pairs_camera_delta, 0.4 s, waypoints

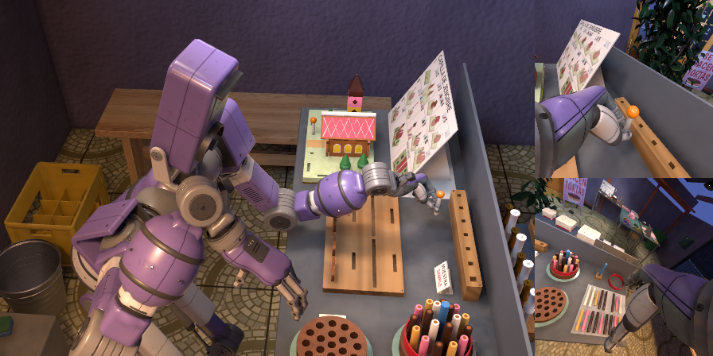R 3 196 1114, 3 75 67, 92 24 -31, 96, tips 15 -12 123, 21 106 124, 4 106 125, -13 107 122. L 458 74 1767, 67 71 23, -39 59 -71, 0, tips 15 -36 124, 16 -56 126, 6 -44 66, -10 -41 58. Base. Camera 2171, -3 -75 -66

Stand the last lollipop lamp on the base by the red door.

R: position x=+0 y=+0 z=+0 | L: position x=-94 y=-48 z=+48 rotation rx=-5.5 ry=+2.1 rz=+5.6 thumb thumb_x=+1 thumb_y=-10 thumb_z=-3 index index_x=+2 index_y=+9 index_z=-4 middle middle_x=+0 middle_y=+0 middle_z=-2 ring ring_x=+0 ring_y=-1 ring_z=-1 | base forward=+0 left=+0 turn_left=+0.0
